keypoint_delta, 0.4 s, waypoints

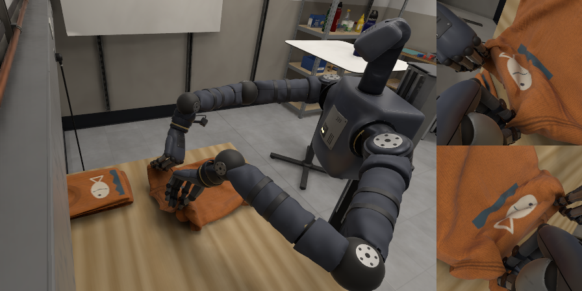R -131 565 696, -67 75 1, 42 39 -82, 0, tips 15 39 125, 22 51 126, 4 46 125, -13 47 122, -28 49 109. L -49 563 535, -41 87 -28, 45 -8 -89, 0, tips 16 -41 124, 22 -54 127, 3 -49 126, -12 -46 122, -28 -49 109. Base. Camera 637, 6 55 83, 99 -11 0

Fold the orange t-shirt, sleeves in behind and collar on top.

R490532500511511478512506476t506545472i495471485m502489493l500500500 L488534489516504495516506495t506458474i496531484m502513492r500500500l500500500 B500500500
